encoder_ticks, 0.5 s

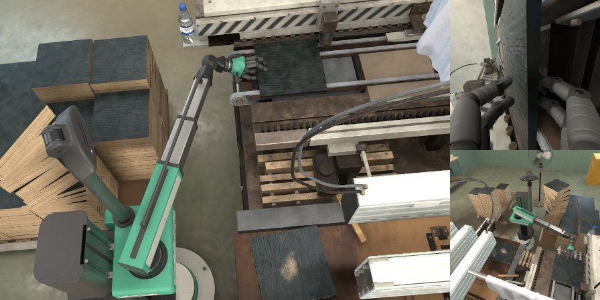R joints -70 193 187 -69 -71 -97, 576 808 260, 94 0 -34, -34 0 -94, 36, tips 18 -26 147, 18 26 146, -18 26 146, -18 -26 146. Torso joints 614. Camera 436 -399 1867, -3 45 -89, 100 -7 -7
1252,193,187,1264,1237,942,36,18,-26,147,18,26,146,-18,26,146,-18,-26,146,614

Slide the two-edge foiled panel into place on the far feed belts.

1251,193,187,1263,1237,942,19,18,-17,147,18,17,146,-18,18,146,-18,-18,146,614
